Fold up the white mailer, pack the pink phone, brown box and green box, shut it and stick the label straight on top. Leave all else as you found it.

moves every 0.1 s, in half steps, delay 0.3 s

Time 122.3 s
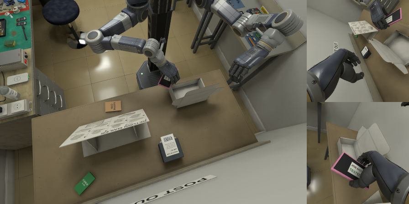C570 R531702365500600501590501456069t516503625i521588625m504588625r488588622l473584609e430663394 L599648336512591460596500529030t516476625i521431625m504431626r487430621l473428609e625652417

R579542495499556498500e614506445
R581542494499556498500
R579540495498554501500
R573538496498550501500
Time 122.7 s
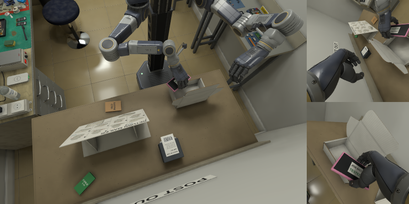C570 R550713363500600501560501420069t516503625i521588625m504588625r488588622l473584609e455662378 L599648336512591460596500529030t516476625i521431625m504431626r487430621l473428609e625652417

R544522498497532499500t499528498l500499500
R513506501
hold
R497496502
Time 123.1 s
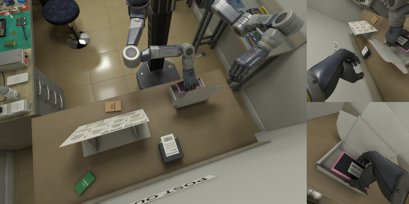C570 R565721362500600500530500404069t516503625i521588625m504588625r488588622l473584609e479667373 L600649336512591460596500529030t516476625i521431625m504431626r487430621l473428609e625652417

R501500497
R508522479
R512544462e507520503
R508556471e507522503
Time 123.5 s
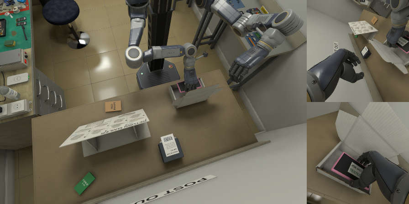C570 R565721362500600500529500404070t515503625i521587625m504588625r488588622l473583609e480667373 L599648336512591460596500529030t516476625i521431625m504431626r487430621l473428609e625652417

R501560490e505526504
R498560501e506530506
R499554503e504530507
R499542503e506524506
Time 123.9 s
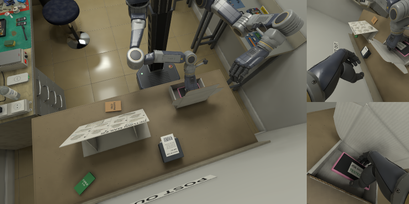C570 R567731356500600500529500404069t515503625i521587625m504588625r488588622l473583609e481670374 L599649336512591460596500529030t516476625i521431625m504431626r487430621l473428609e625652417

R498530504
R499514503
hold
hold
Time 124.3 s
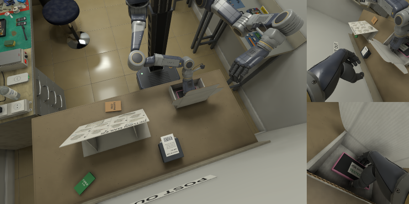C570 R567743356500600500529500404070t515503625i521587625m504588625r488588622l473583609e481676375 L599648336512591460596500529030t516476625i521431625m504431626r487430621l473428609e625652417

hold
Rt500522499i500488500m500494499r500497500
R498498501t500507500i500496500m500498500r500499500
Rt500499500i500501500m500501500r500501500l500501500
R498492501t500498500i500502500m500502500r500502500l500503500
R499476503t500498500i500503500m500503500r500504500l500503500
R499454503t500497500i500504500m500504500r500505500l501502500
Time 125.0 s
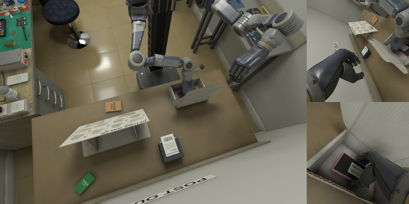C570 R567744356500600500529500404071t515502624i521588625m504588625r488588622l473583609e482677375 L599648336512591460596500529030t516476625i521431625m504431626r487430621l473428609e625652417

R499432503t500497500i500506500m500506500r500506500l500510497e497464492
R498416504t500499500e499454491
R493410511e496454493
R487416525e492460495
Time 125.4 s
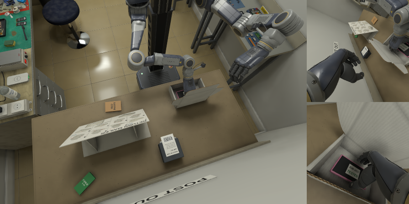C570 R567737356500600500529500404079t515498624i521592625m504592625r488593622l473588609e481675375 L599648336512591460596500529030t516476625i521431625m504431626r487430621l473428609e625652417

R474434552l500501500e485472498
R461456574e481482500
R472478553
R488494519
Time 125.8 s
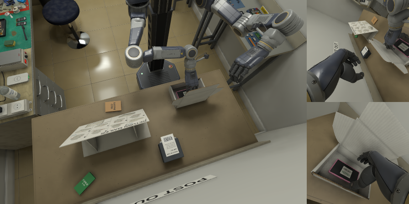C570 R565718360500600500529499404083t515498624i521596625m504596625r488596622l472596606e480666373 L599649336512591460596500529030t516476625i521431625m504431626r487430621l473428609e625652417

hold
hold
hold
hold
